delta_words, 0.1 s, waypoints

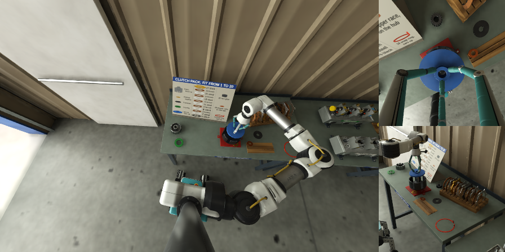R 343 930 413, 0 100 -1, 45 -1 -89, 35, tips 0 -23 198, 21 14 199, -20 13 200. Base. Camera 1115, -1 91 42, 100 1 0

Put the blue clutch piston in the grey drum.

R down 11 tipnear 1 tipright 1 close 14t500527491i463479483m537477482 B500500500
